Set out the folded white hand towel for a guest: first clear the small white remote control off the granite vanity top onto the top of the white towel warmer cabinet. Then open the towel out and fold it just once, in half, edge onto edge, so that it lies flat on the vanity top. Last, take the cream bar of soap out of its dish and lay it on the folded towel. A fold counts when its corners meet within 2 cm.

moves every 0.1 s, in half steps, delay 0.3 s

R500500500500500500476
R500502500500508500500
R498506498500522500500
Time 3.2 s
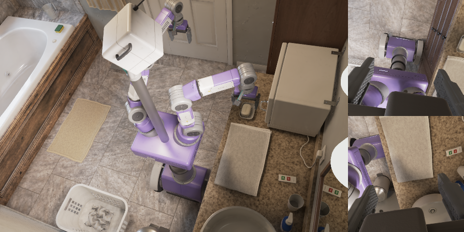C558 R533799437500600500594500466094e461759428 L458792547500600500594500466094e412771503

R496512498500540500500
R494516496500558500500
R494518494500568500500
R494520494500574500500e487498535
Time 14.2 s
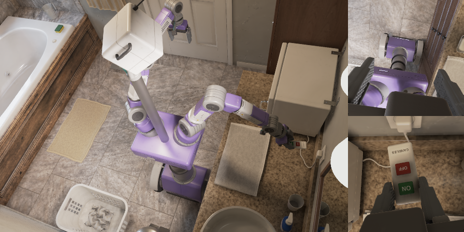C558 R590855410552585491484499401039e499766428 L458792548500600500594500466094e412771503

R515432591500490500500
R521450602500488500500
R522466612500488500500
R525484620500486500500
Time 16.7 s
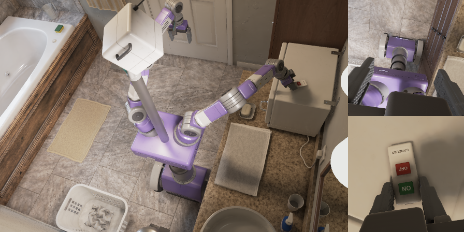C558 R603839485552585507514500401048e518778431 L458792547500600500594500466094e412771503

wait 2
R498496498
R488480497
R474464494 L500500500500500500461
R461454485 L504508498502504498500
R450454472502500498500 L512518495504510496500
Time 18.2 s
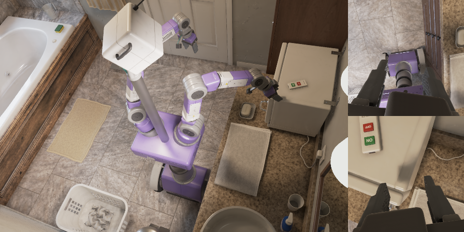C558 R577829463556583509516500401055e478759441 L473810542512599510575498434055e405766496

R478590474500496494500 L572590477509542485500
R493610491501494492500 L574594475507540482500
R500622500501494492500 L574596475505538482500
R504626504501494492500 L574596475505538482500
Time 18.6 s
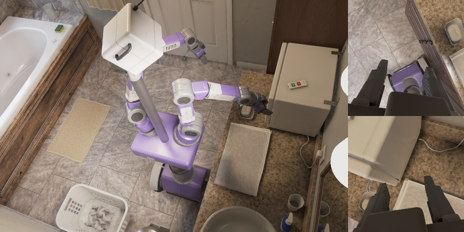C558 R565840451559580512519501402055e465758435 L487828537526596513549499413055e404765496

R507626509502500494500 L572594475505536484500
R509626509502508498500 L568592475505534484500
R514624507500520502500 L562588475503532484500
R515624509499530508500 L558584474501530484500
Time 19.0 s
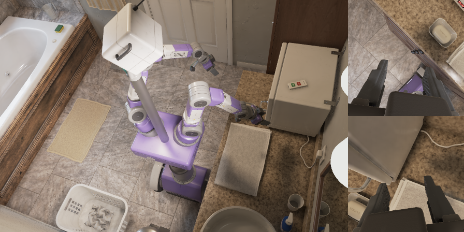C558 R565867451563576515523500403055e482760431 L503849531541591508522499402055e411770501

R515618511499536510500 L552576476499526486500
R513606509499536512500 L544566479499522488500
R510584507499530510500 L535550483499516490500
R508558505499522508500 L523536486501512492500
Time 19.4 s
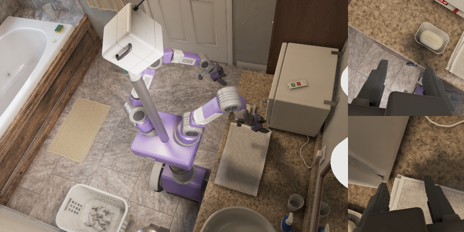C558 R568898453561579502502501400055e520780432 L518870524552585497496500400055e423783512

R504532502500514504500 L513520493
L504508498500502498500
hold
R500500500
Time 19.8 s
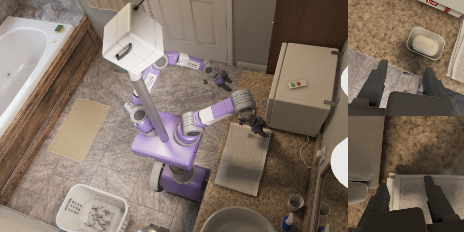C558 R570912454555583491484500401055e531791438 L523878521557582492486500401055e427790517

hold
R506510500504502500500
R512524503508504501500
R512530503508504501500
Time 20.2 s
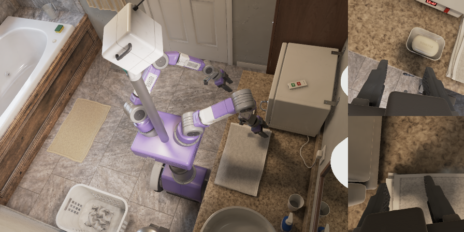C558 R570912454556583491484500401055e531792438 L523878521557582492486500401055e427791517

R508524501506504498500
R504520500
R500518500500500500491
R500512498
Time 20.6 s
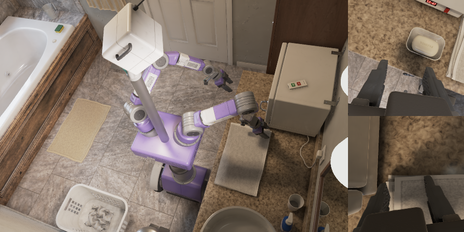C558 R572917454555583493481505402055e533796437 L523878521557582492486500401055e427791517

R500506498500500500482
R498502494
R497500492500500500490
R499498490500500500490
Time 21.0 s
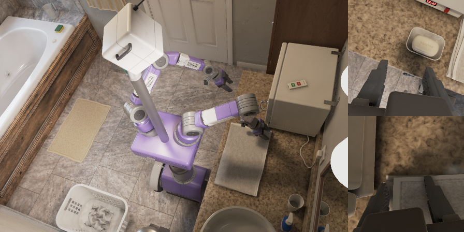C558 R572920454555583494481505402052e536799437 L523878521557582492486500401055e427791517

R499500490500500500490
R499500490500498500490
R499500490500500500490
R499500490500500500492
